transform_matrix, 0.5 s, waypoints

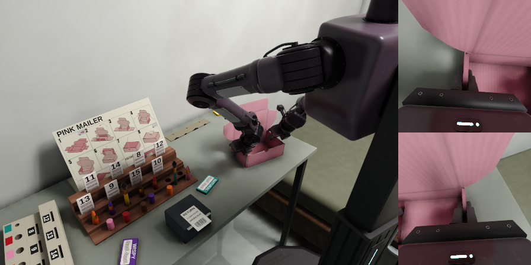R 450 -103 833, 59 -1 -81, -2 -100 0, 9. L 458 96 807, 55 -2 -84, -3 -100 0, 9. Base. Camera -391 720 1606, 74 -38 -55, -46 -89 -1
right matrix: 0.806 -0.023 0.591 0.450 -0.020 -1.000 -0.010 -0.103 0.591 -0.004 -0.807 0.833; gripper: 0.009
left matrix: 0.837 -0.032 0.546 0.458 -0.027 -0.999 -0.016 0.096 0.546 -0.001 -0.838 0.807; gripper: 0.009
base: 0.000 0.000 0.000

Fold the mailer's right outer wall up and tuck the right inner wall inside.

right matrix: 0.808 -0.023 0.588 0.455 -0.022 -1.000 -0.009 -0.102 0.588 -0.005 -0.809 0.829; gripper: 0.024
left matrix: 0.839 -0.032 0.543 0.463 -0.027 -0.999 -0.016 0.097 0.543 -0.001 -0.839 0.804; gripper: 0.008
base: 0.000 0.000 0.002
